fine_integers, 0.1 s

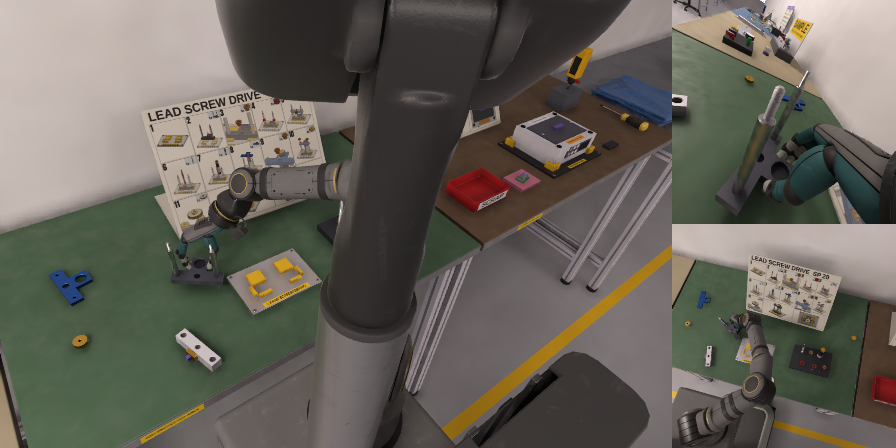R 516 57 41, -16 11 -98, 58 82 0, 29, tips 13 19 104, 18 60 105, 4 61 105. Base. Camera -170 282 788, 57 -49 -66, -59 -80 9
51650,5743,4075,-8964,-28100,-879,2875,1284,1909,10439,1751,6026,10519,369,6062,10467,0,0,0

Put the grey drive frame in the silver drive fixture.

49331,1952,4288,-5696,-28838,-666,1360,1453,3883,9877,1718,4929,10228,327,5408,10319,0,-1,0
